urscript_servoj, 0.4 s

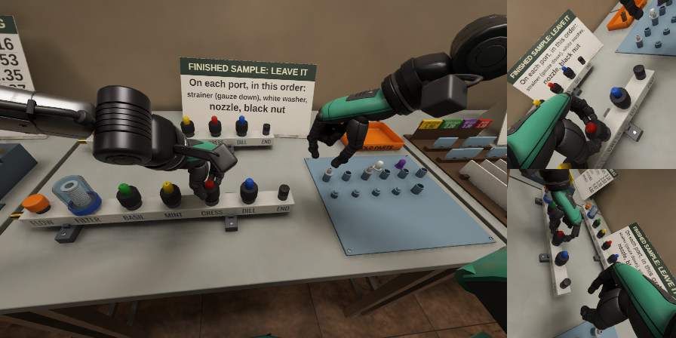R joints 74 103 -46 137 106 -62 4, 371 -260 174, 0 0 -100, 82 57 0, 13, tips 15 27 124, 15 66 125, 6 44 74, -10 40 66, -22 39 60. L joints 137 26 -122 122 78 -40 67, 427 -42 96, -2 -1 -100, -79 61 1, 29, tips 13 -26 124, 23 -70 125, 5 -69 124, -10 -43 56, -22 -42 51. Torso joints 220. Base. Head -19 36. Camera 150 -28 408, 67 -26 -69, -32 -95 5
servoj([1.2939, 1.7898, -0.8003, 2.3985, 1.8526, -1.0907, 0.0700]) # right
rq_move(221) # right
set_thumb([0.015, 0.027, 0.124]) # right
set_index([0.015, 0.066, 0.125]) # right
set_middle([0.006, 0.044, 0.074]) # right
set_ring([-0.010, 0.040, 0.066]) # right
set_little([-0.022, 0.039, 0.060]) # right
servoj([2.3961, 0.4466, -2.1266, 2.1221, 1.3657, -0.7009, 1.1623]) # left
rq_move(178) # left
set_thumb([0.013, -0.026, 0.124]) # left
set_index([0.023, -0.070, 0.125]) # left
set_middle([0.005, -0.069, 0.124]) # left
set_ring([-0.010, -0.043, 0.056]) # left
set_little([-0.022, -0.042, 0.051]) # left
set_torso([0.220])
set_base([0.000, 0.000, 0.0000])
set_head([-0.3303, 0.6198])

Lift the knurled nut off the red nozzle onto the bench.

servoj([1.2942, 1.7884, -0.7990, 2.3979, 1.8520, -1.0920, 0.0711]) # right
rq_move(222) # right
set_little([-0.021, 0.039, 0.060]) # right
servoj([2.3772, 0.1933, -2.0173, 2.0350, 1.4124, -1.2553, 2.0143]) # left
rq_move(217) # left
set_thumb([0.021, -0.062, 0.108]) # left
set_index([0.021, -0.050, 0.119]) # left
set_middle([0.005, -0.052, 0.118]) # left
set_little([-0.021, -0.042, 0.051]) # left
set_base([0.000, 0.000, -0.0003])
